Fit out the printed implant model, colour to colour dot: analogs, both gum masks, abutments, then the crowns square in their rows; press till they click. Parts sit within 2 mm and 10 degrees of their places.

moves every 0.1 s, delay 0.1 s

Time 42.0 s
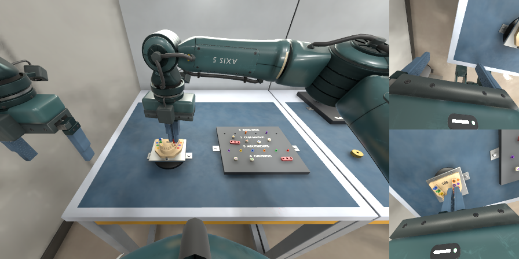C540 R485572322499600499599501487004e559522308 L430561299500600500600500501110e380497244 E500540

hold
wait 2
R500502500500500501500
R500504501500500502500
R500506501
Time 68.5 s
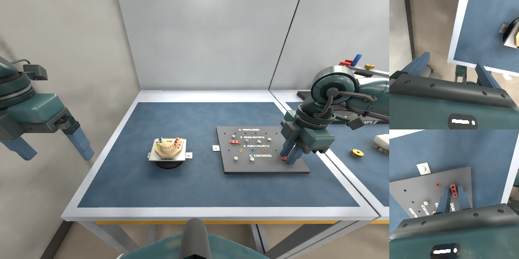C540 R565585317499600499505499400019e624535271 L430560299500600500600500501110e380497244 E500540

hold
hold
hold
hold
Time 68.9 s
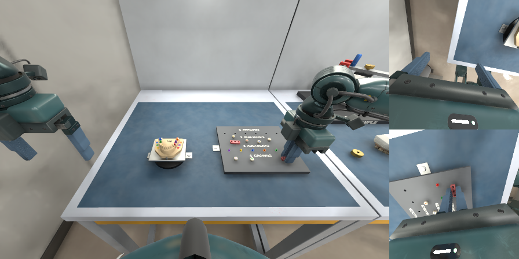C540 R565585317499600499505499400010e624534271 L430560299500600500600500501110e380497244 E500540

hold
R500496500
R499490500
R496485500e497491503
R490483501500499500500
R478484502500494500500
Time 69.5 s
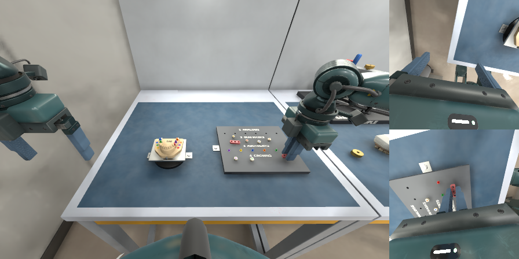C540 R563580317499600500506500400010e623532272 L430561299500600500600500501110e380497244 E500540

R465487503499487500500
R458490503500481500500
R458493503500478501500
R458494503500475501500e473491527
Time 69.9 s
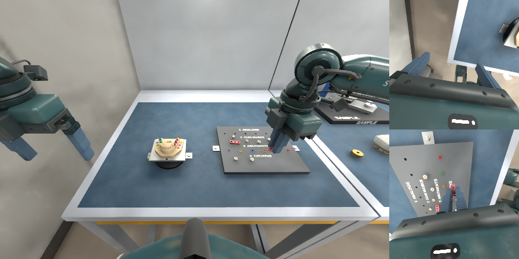C540 R548576318500600499527499404010e613528285 L430561299500600500600500501110e380497244 E500540

R458494503500473501500e468490527
R457494503500470500500
R458494504500469500500
R458494504500468501500
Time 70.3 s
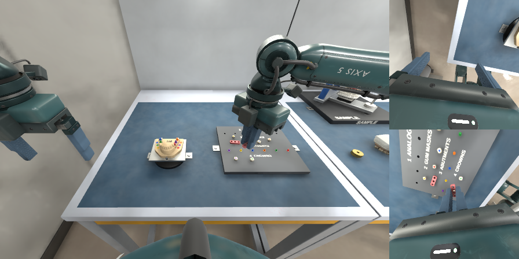C540 R528573320500600498569499428010e599525296 L430560299500600500600500501110e380497244 E500540

R458494503500468501500
R458494503500468501500
R458494503500468501500
R458495504501469501500
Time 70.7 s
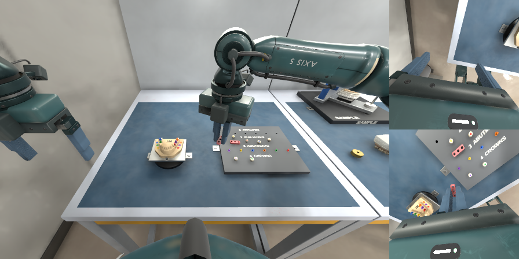C540 R511570321500600498593499463010e582524305 L430560299500600500600500501110e380497244 E500540

R458496504501471500500e460496510
R457497503501472500500e458496508
R458498503500474500500
R459500503500477501500
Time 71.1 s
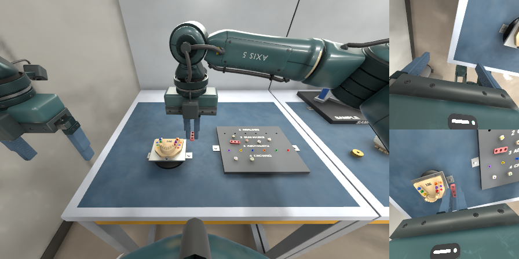C540 R493569322500600499600500506010e563523308 L430561299500600500600500501110e380497244 E500540

R461501503500481501500
R468501503501488500500
R477503502501495500500
R487505501
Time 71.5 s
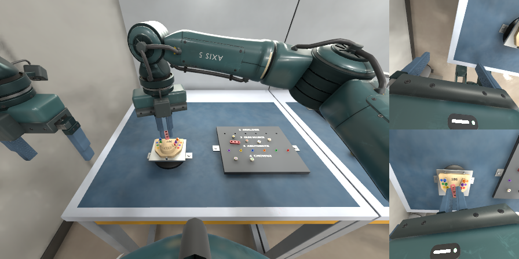C540 R477569323501600499596500529010e549524309 L430561299500600500600500501110e380497244 E500540

R494506501
R498505501
R499505500
R500503500500499500500
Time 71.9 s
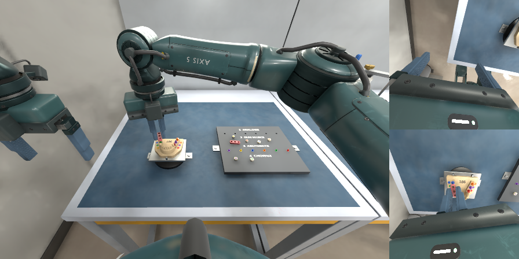C540 R475571324500600499596500530010e548525309 L430561299500600500600500501110e380497244 E500540

R500501500
hold
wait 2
R500503500
R500506500
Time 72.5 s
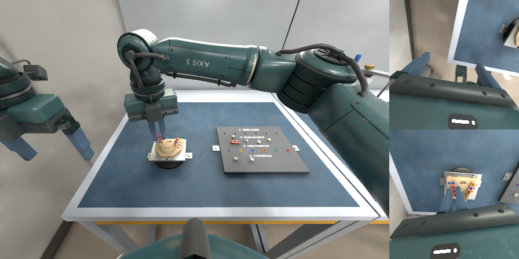C540 R475572324500600499595500531010e548526309 L430561299500600500600500501110e380497244 E500540

R500507500
R500505500
R500503500
hold
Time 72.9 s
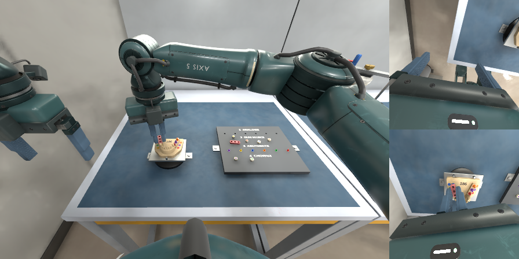C540 R474574324500600499595500531010e548527309 L430561299500600500600500501110e380497244 E500540

R500502500499500500500
hold
hold
R500500500
R500498500
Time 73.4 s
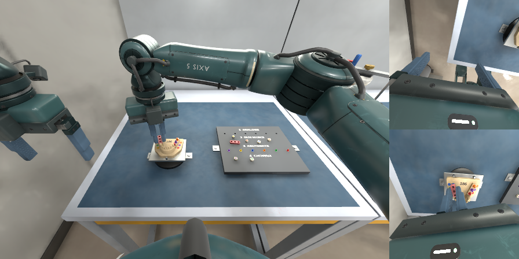C540 R474574324500600499595500530010e548527309 L430561299500600500600500501110e380497244 E500540

hold
hold
R500499500
hold
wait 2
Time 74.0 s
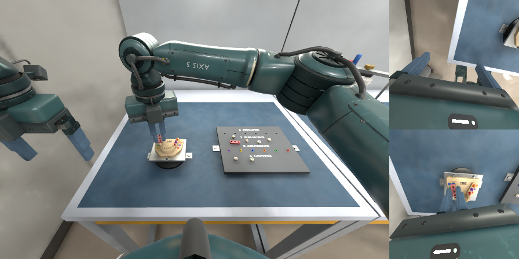C540 R474573324500600498595500531010e548526309 L430561299500600500600500501110e380497244 E500540

hold
R501500500
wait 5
R500503500
R500505500
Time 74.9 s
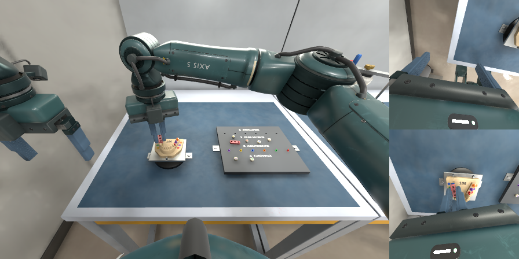C540 R475574324500600499595500531010e548527309 L430561299500600500600500501110e380497244 E500540

hold
R500501500
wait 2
R500502500
R500504500
